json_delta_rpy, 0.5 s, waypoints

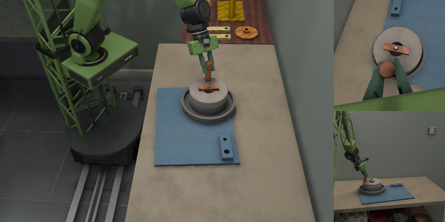R 708 98 149, 46 -22 -86, -43 -90 0, 23. Base. Camera 1260 -788 995, -47 52 -71, 78 63 -5

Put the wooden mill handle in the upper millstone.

{"arm": {"position": {"x": -0.1, "y": -0.1, "z": 0.0}, "rotation": {"roll": -0.1, "pitch": -0.5, "yaw": 0.0}, "grip": 0.43}, "base": {"forward": 0.0, "left": 0.3, "turn_left": 0.0}}
